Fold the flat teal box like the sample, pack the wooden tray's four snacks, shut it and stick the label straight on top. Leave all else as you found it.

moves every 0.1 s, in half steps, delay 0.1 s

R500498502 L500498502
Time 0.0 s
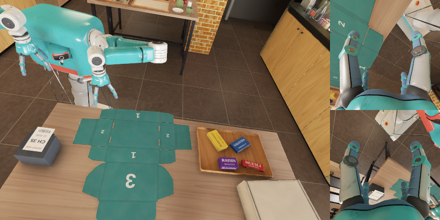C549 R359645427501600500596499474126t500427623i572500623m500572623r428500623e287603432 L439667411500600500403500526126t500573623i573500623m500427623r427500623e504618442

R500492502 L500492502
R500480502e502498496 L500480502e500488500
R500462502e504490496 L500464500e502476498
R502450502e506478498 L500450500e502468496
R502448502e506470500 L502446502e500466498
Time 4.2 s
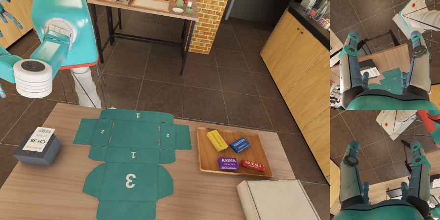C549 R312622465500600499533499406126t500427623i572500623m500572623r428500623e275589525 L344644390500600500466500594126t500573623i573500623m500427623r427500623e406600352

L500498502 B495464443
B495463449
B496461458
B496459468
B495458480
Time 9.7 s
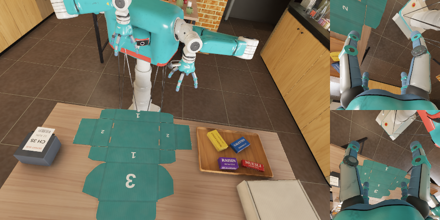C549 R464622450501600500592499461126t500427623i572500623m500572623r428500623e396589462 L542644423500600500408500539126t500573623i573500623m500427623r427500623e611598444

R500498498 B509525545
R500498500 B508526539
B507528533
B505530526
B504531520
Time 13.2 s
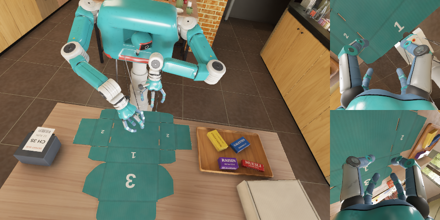C549 R488671363557579478557442442047t500465623i525500623m500525623r475500623e411627430 L501672409501597476400501500088t500549623i551500623m500449623r449500623e573627424

R504514476t500512500i487500500m500487500r513500500 L476508492496500500500t500500501
R504498496498502498500t500512500i494500500m500494500r506500500 Lt500497500
Rt500512500i494500499m500494499r506500499 Lt500495500i492500500m500508500r508500500
Rt500510500i498500499m500498499r502500499 Lt500490499i484500498m500516498r516500498
Rt500505497i488500494m500488494r512500494 Lt500499500i498500500m500502500r502500500
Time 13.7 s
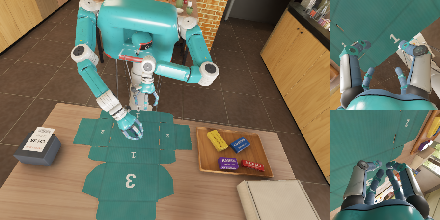C549 R490676356561574473549438439014t500484623i512500623m500512623r488500623e419629431 L494675407501596473400500499079t500547623i545500623m500455623r455500623e567628422

Rt500503500i498500500m500498500r502500500 Lt500502500i505500500m500495500r495500500
Rt500504498i494500497m500494497r506500497
R500494504t500511495i487500492m500486491r513500492 L500494504
Rt500502501i501500501m500501501r499500501
Rt500501500i497500499m500496499r503500499
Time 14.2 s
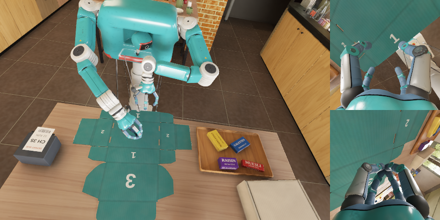C549 R490675356561574473549438439002t500492621i506500621m500507621r494500621e418629431 L494674407500596473400500499080t500547623i547500623m500453623r453500623e567628422

R500496502t500498502i503500502m500502502r497500502 L502496502
Rt500500501
hold
R500496506t500501500 L500498506 B502500500
R502496514 L500498514 B505500500
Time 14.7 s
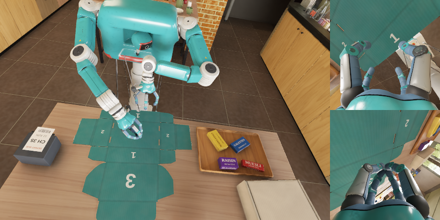C549 R489675356561574473549438439006t500490624i509500623m500509623r491500623e417629431 L495674407500596473400500499081t500547623i547500623m500453623r453500623e567628422

R502498518 L500498518 B508500500
R500498518 L500498518 B509500500
R500498518 L502498518 B508500500
R500496514 L502496514 B506500500
R500496508
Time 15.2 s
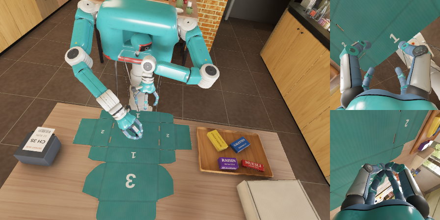C549 R490675356561574473549438439006t500491623i509500623m500509623r491500623e412631427 L495674407500596473400500499081t500547623i547500623m500453623r453500623e567629418

hold
hold
R496540496 L498516504486500500500
R492580492 L498536506474500500500
R494576494 L498544508470498500500
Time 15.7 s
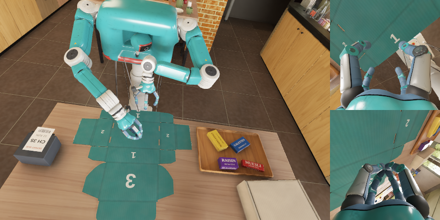C549 R489682355561575474549438439006t500491623i509500623m500509623r491500623e415635428 L494677407501594466400500499081t500547623i547500623m500453623r453500623e567631418

R498546498 L496542508468498500500
R498528500 L496540508470500498500e482518502
R498520500 L496540508474500498500e478504496
R500516500 L498536502482500500500e482492492
R500516502t500498501 L500530496e488486492
